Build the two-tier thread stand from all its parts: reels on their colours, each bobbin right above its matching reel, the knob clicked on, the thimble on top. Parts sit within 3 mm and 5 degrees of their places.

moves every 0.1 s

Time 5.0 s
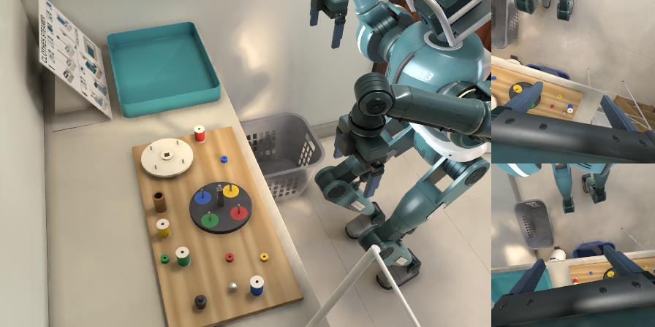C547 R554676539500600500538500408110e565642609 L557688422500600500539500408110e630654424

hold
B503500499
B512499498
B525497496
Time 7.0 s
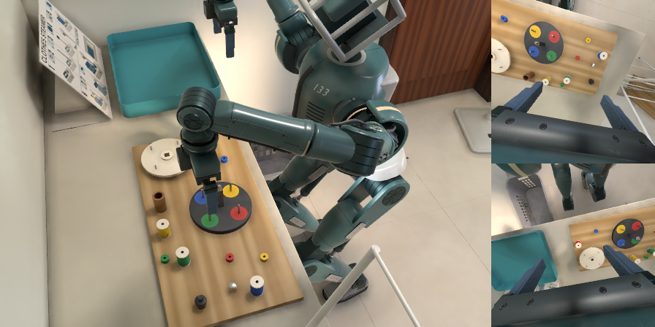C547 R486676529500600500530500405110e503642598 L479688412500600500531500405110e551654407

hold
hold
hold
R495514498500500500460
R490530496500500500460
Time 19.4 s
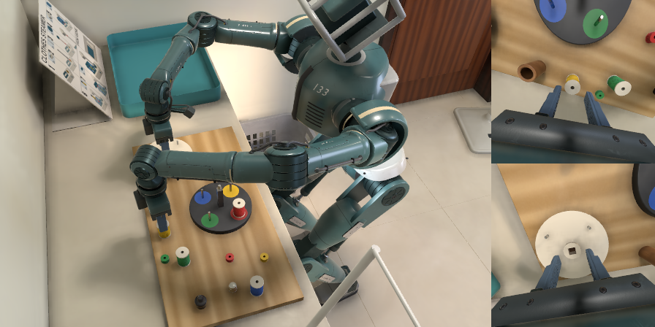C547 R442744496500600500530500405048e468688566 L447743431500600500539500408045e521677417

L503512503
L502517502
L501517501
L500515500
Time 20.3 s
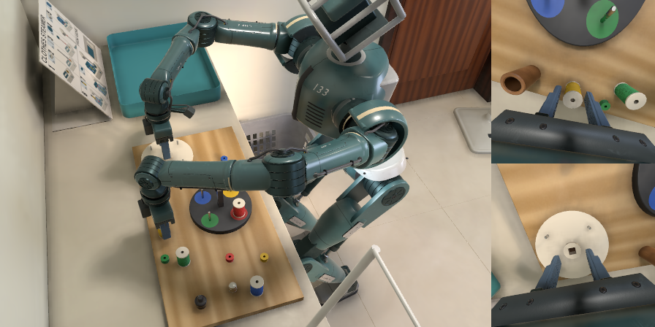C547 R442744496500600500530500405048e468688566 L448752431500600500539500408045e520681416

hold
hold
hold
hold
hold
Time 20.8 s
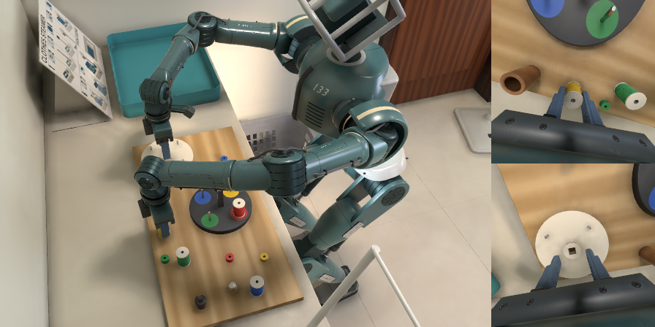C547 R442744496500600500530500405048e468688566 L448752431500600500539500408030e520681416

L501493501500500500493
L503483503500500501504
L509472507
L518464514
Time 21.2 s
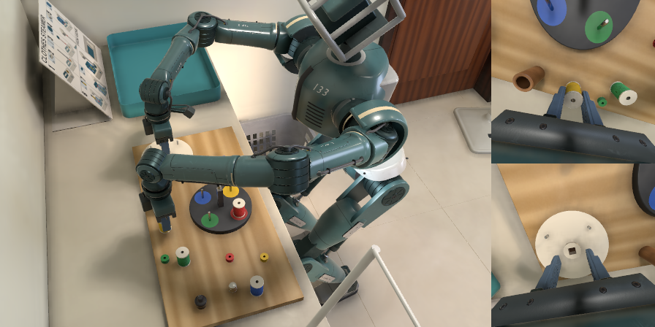C547 R441745496501600500530500405048e468688566 L450745433499600500539500408030e523677415

L525462521
L530465524e520473496
L533469526e521474497
L535473528e521478497
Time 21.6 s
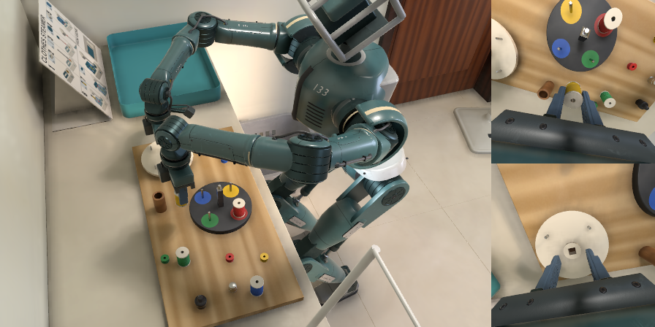C547 R442745496501600500530500405048e468688566 L462729443499600500539500408030e532665413

L537478530e519482497
L538484531e518484498
L538493532e515487499
L538505532e511491499
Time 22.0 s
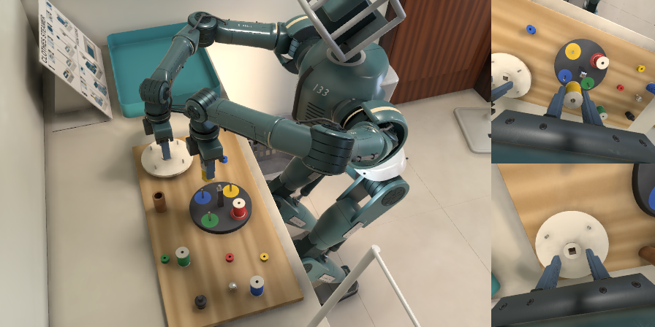C547 R442744496501600500530500405048e468688566 L479722456499600500540500408030e540658412

L532518527e505496499
L522530518e498502500
L512533510e494506500
L505526504
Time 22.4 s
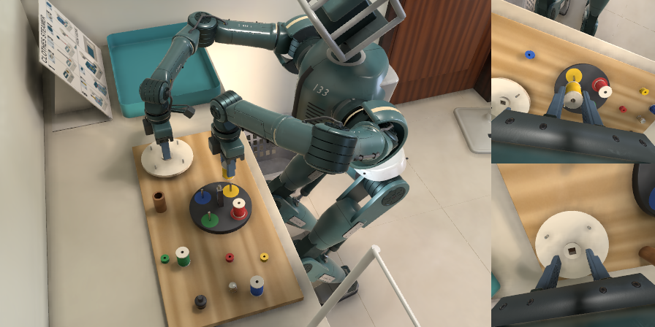C547 R442745496501600500530500405048e468688566 L490733464500600500540500408030e540658412

L502516502
hold
hold
hold
hold
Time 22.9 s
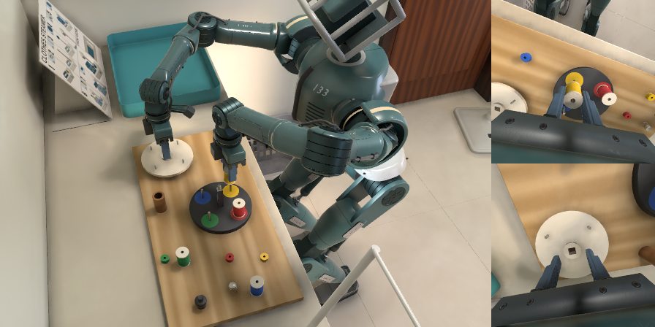C547 R442744496500600500530500405048e468688566 L490737465500600500540500408030e539659411

L500500498
L501501497
L501502498
L500504500
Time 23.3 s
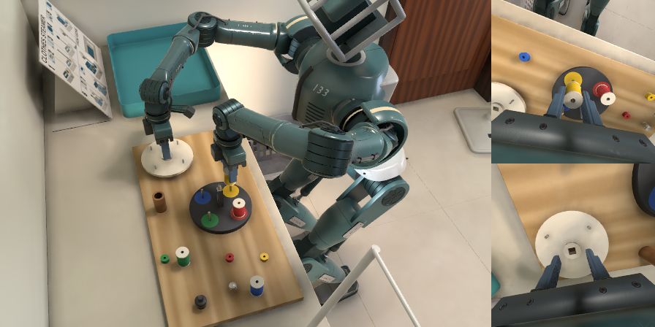C547 R442744496500600500530500405048e468688566 L490738464500600500539500408030e539659411

L500506500
L500508500
L500512500
L500516500
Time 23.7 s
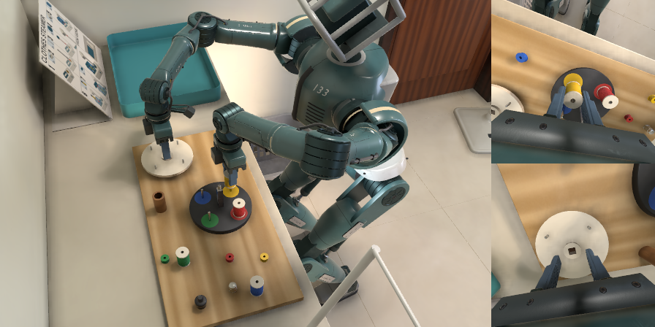C547 R442744496500600500530500405048e468688566 L490742464500600500539500408030e538661411

L500516500
L500513500
L500509500
L500506500e498499502
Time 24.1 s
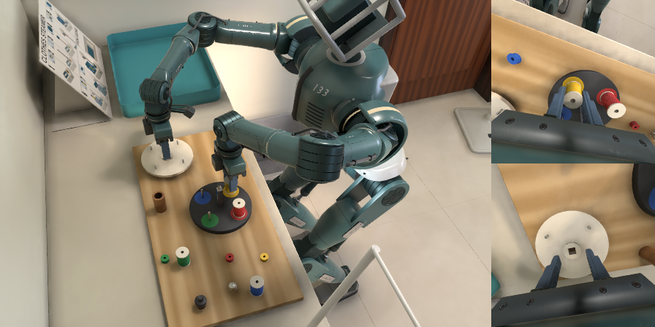C547 R442744496500600500530500405048e468688566 L491747464500600500539500408029e536663411

hold
L499501500
hold
hold
L500501500500500500515
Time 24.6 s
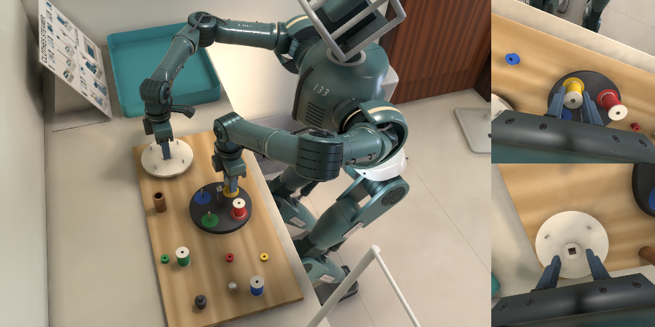C547 R442744496500600500530500405048e468688566 L491748464500600500539500408029e535663411

hold
L500500500
hold
L500492500
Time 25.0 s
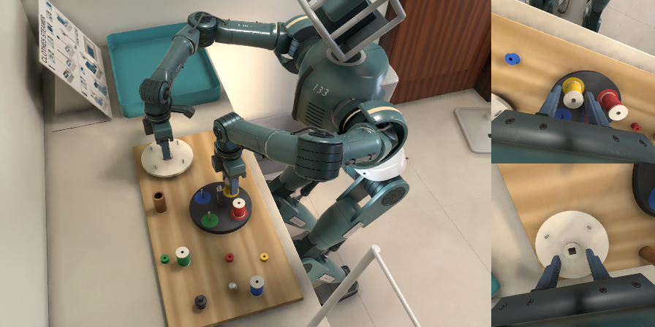C547 R442744496500600500530500405048e468688566 L490748464500600500539500408044e535663411

L500478500500499500500
L498465496500497500500
L496457490500497500500
L490462479500497500500e516492495
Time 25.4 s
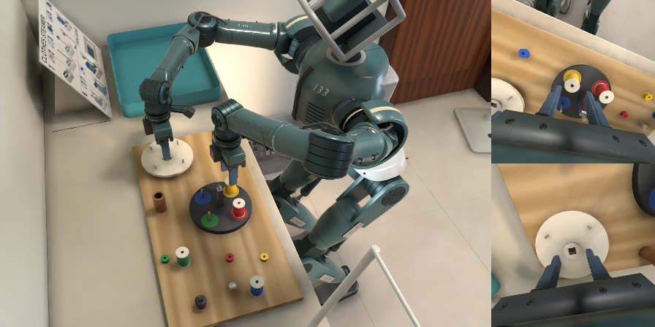C547 R442744496500600500530500405048e468688566 L489734462499600500542500409044e541659410

L483475467500497500500e512499493
L478489458500497499500e507507490
L476499454500497499500e503511490
L476505454500497500500e500512491
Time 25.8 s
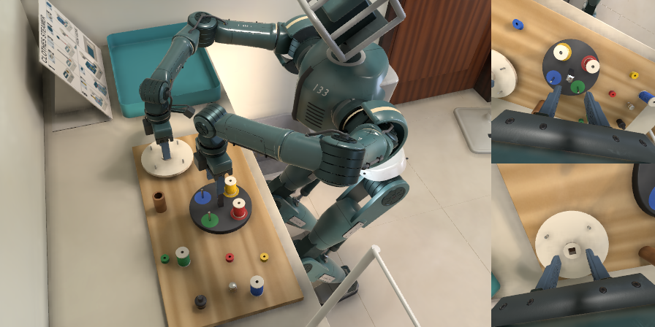C547 R442745496500600500530500405048e468688566 L480728445500600500546500411044e544661406

L477509454500497500500e497513492
L477512455499497500500e494514494
L477516455499497501500
L478518458499497501500e490523494
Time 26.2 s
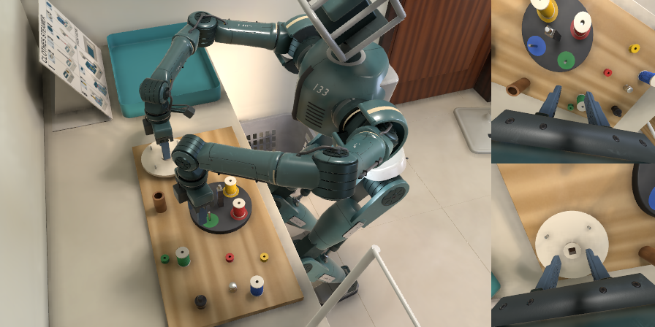C547 R442745496500600500530500405048e468688566 L470733425500600500550500414044e542668403

L480519460499497500500
L483519467500497500500
L488517479500498501500
L494512490
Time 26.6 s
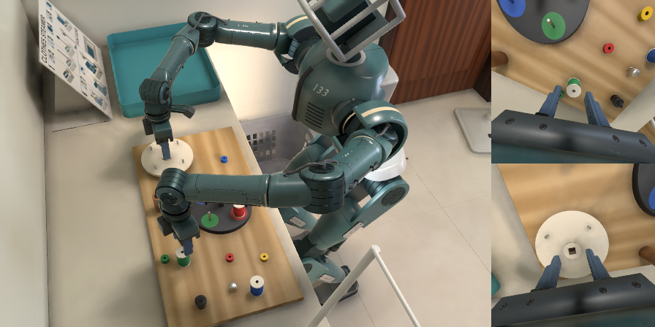C547 R441744496500600500530500405048e468688566 L463741411500600501554500416044e537676402

L498505496499499500500
hold
hold
hold
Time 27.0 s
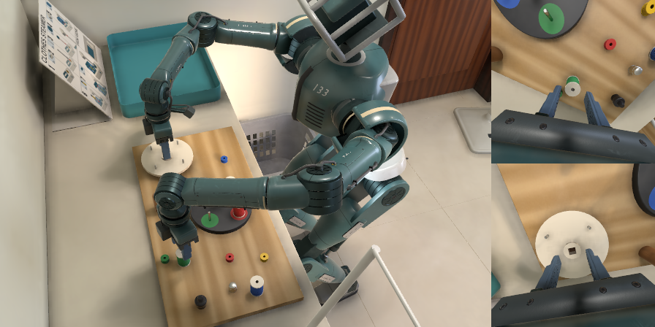C547 R442744496500600500530500405048e468688566 L462742410500600500555500416044e537677402

hold
L500506501
L500512501
L499517500
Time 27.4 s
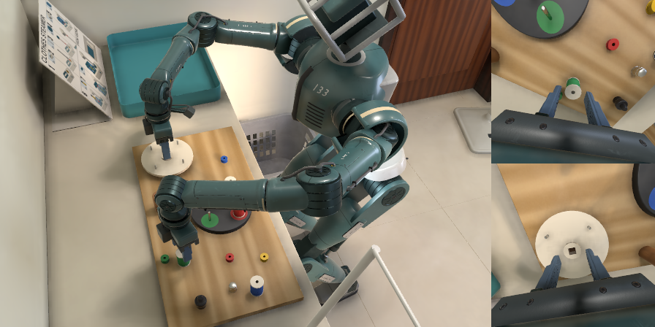C547 R442744496500600500530500405048e468688566 L462746411500600500554500416044e536678402

L499518500
L500514500
L500510500
L500505500
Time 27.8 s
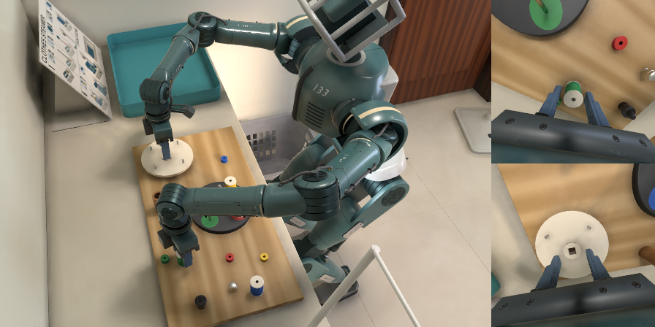C547 R442744496500600500530500405048e468688566 L462751411500600500555500416044e536680402

hold
hold
L500500500500500500480
hold
hold
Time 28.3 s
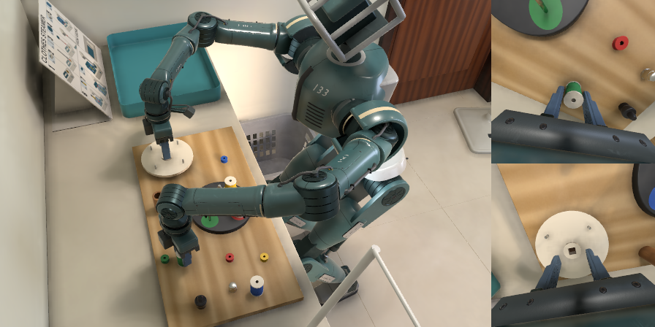C547 R442744496500600500530500405048e468688566 L462752411500600500555500416031e535681402

hold
L500498500
L502490503500500500493
L505480508
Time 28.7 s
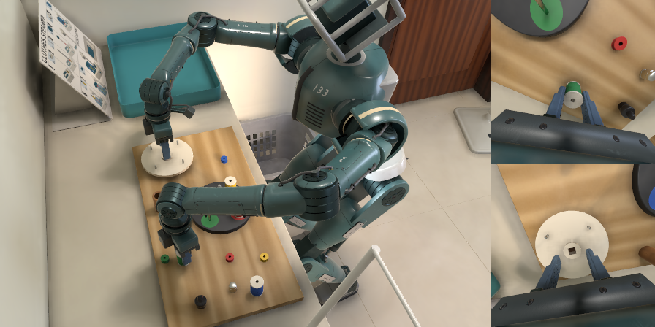C547 R441745496501600500530500405048e468688566 L462750411500600500555500416030e536680401

L510474520500500500504
L515473531e511480501
L519477538e511480502
L521482540e510484501
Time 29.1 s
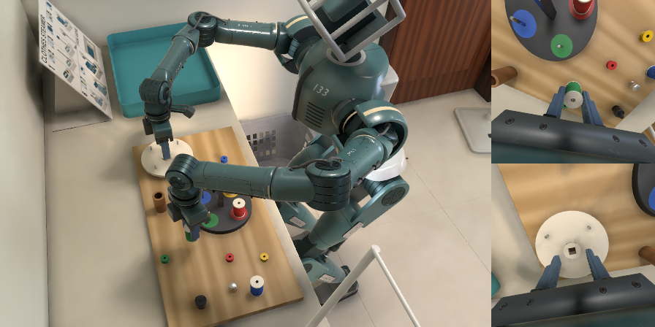C547 R442744496500600500530500405048e468688566 L469739423500600499555500416030e540672402

L520489538e507488502
L518494534501500500500e505491502
L513501525e501495502
L508505516
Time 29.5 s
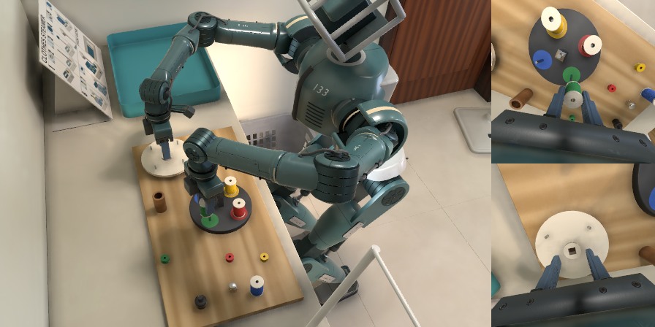C547 R442744496501600500530500405048e468688566 L476736437500600500555500416030e543668403

L503505507
hold
L500501500
hold
hold
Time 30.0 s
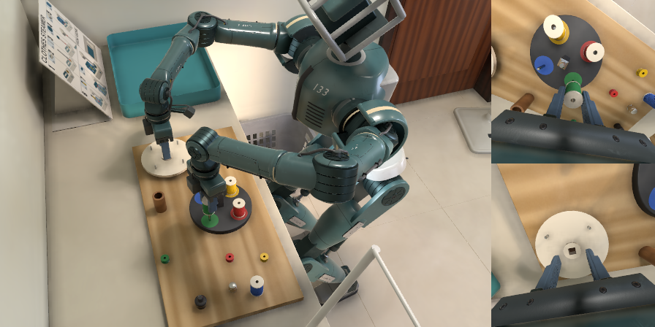C547 R442745496500600500530500405048e468688566 L477737439500600500555500416030e542668403

hold
L500502500
L500504500
L500506500
L500508500
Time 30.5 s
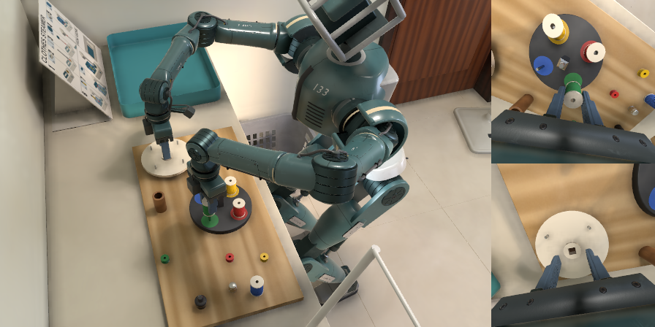C547 R442744496500600500530500405048e468688566 L477739439500600500555500416030e542669403

L500512500
L500515500
L500515500
L499513500
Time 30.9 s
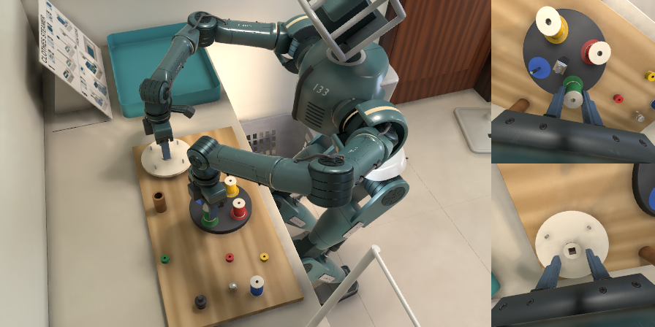C547 R442744496500600500530500405048e468688566 L477745439500600500555500416030e541671402

L499510500
L500507500
hold
hold
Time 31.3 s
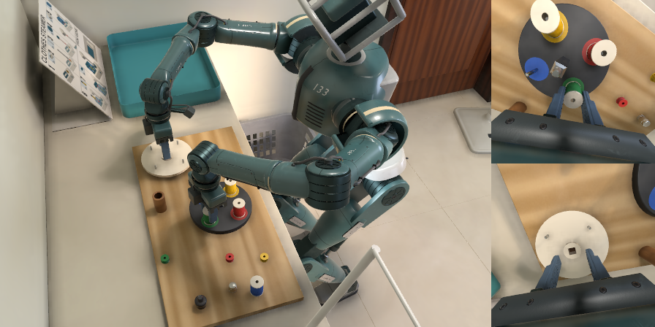C547 R442744496500600500530500405048e468688566 L477748439500600500555500416030e540672402

L500500500500500500514
hold
hold
hold
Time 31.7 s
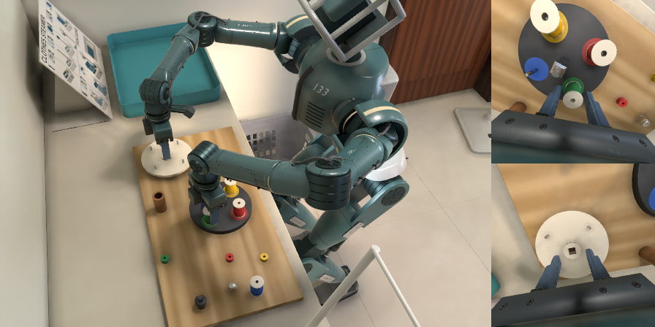C547 R442744496500600500530500405048e468688566 L477748439500600500555500416044e540672402

L500498500
L500485500
L501470498500499500500e508487502
L508463489500498500500e518486497
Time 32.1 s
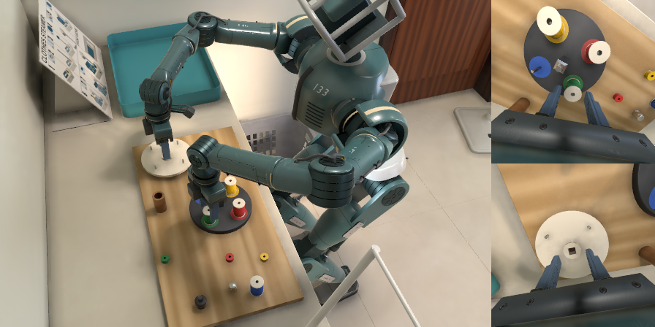C547 R441745496500600500530500405048e468688566 L477742439500600500555500417044e542670402

L515465477500498500500e526492490
L522479465500498500500e534500483
L527494457e538508480
L529504454500499499500e539520478
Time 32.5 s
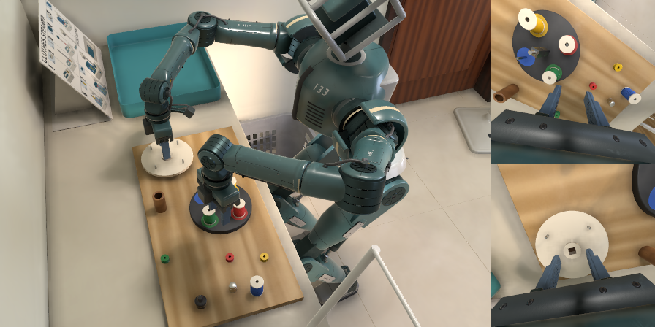C547 R442744496500600500530500405048e468688566 L486732425499600500557501418044e556669395

L529508453500498499500e538527479
L529511454
L528513455499498500500
L527514457e534530489
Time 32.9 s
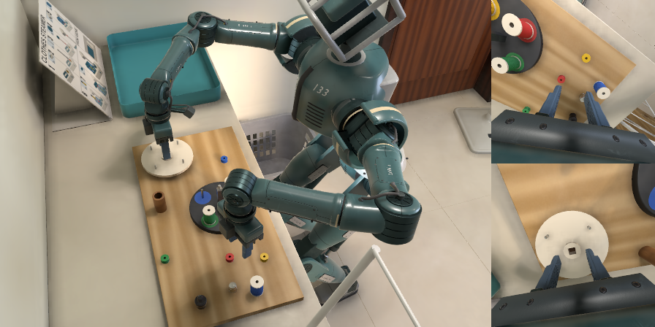C547 R442744496500600500530500405048e468688566 L499736404499600500560501420044e573681387

L525515461500498499500e528526493
L519514470500498499500
L511510480
R500500500 L506506490
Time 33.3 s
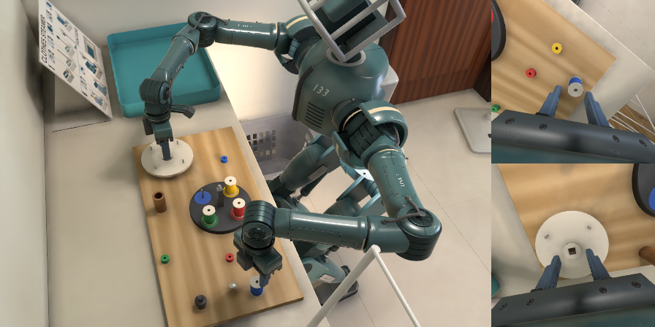C547 R442744496500600500530500405048e468688566 L507742391500600500561500421044e582690385

hold
hold
hold
hold
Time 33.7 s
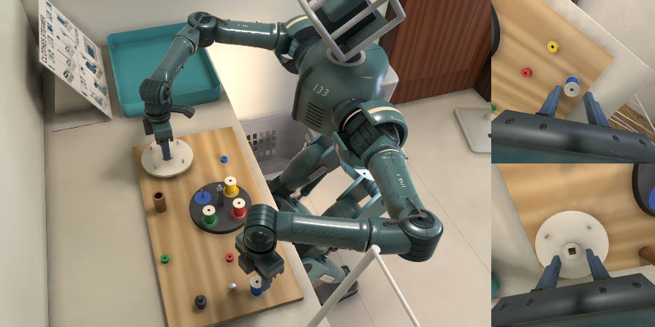C547 R442745496500600500530500405048e468688566 L507742390500600500561500421044e583690385

L499505501
L498511501
L499516501
L500517501
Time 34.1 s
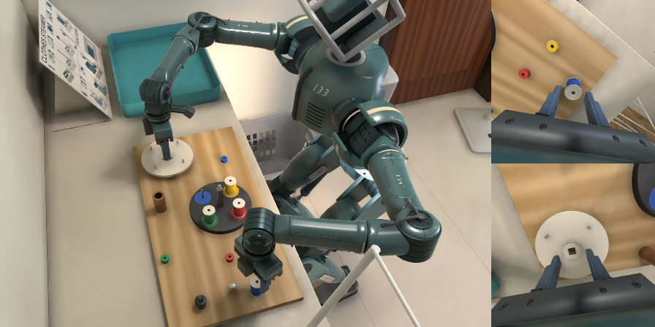C547 R442745496500600500530500405048e468688566 L507746390500600500561500421044e582691385

L500514500
L500510499
L500505500
hold
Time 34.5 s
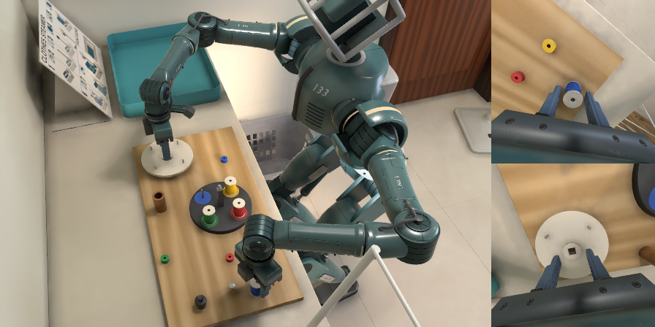C547 R442745496500600500530500405048e468688566 L507751390500600500561500421044e582692385

L500500500
hold
L500500500500499500480
L500500500
hold
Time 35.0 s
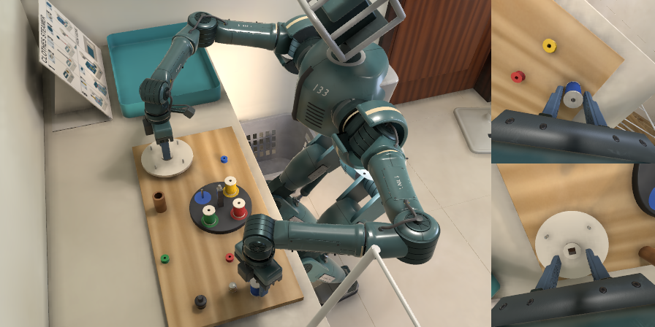C547 R442745496500600500530500405048e468688566 L507751390500600500562500421034e582692385

hold
hold
hold
L500498501500500500492
L497489505
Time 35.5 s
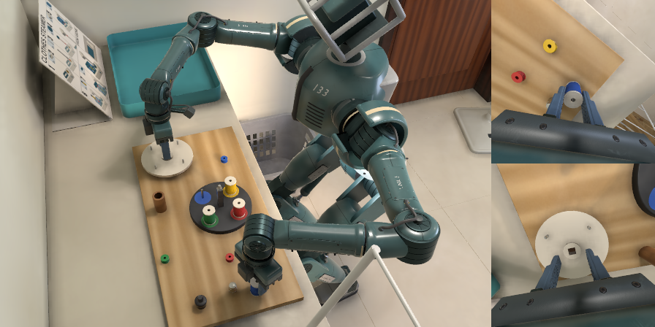C547 R442745496500600500530500405048e468688566 L507750391500600500562500422030e582692385

L494479511
L487472524
L481470535
L478470541
